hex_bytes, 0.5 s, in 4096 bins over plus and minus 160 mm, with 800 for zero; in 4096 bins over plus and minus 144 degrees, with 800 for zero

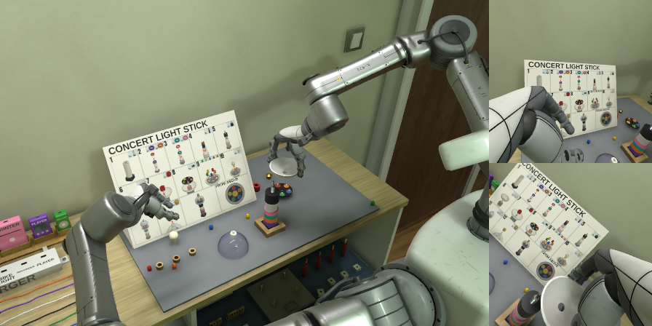R 137 760 1030, 0 100 0, -68 0 74, 83, tips 11 2 134, 25 104 137, 7 99 135, -12 47 60. L -157 740 815, 62 71 33, 46 0 -89, 13, tips 15 -30 134, 16 -71 135, 7 -47 80, -11 -43 71. Base. Camera 986, 2 59 81, 100 -3 0

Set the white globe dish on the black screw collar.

9D783B83E80180280156B800800800800800800800800800800800800802800801800800800E0D800800800800800800800800800800800800800800800
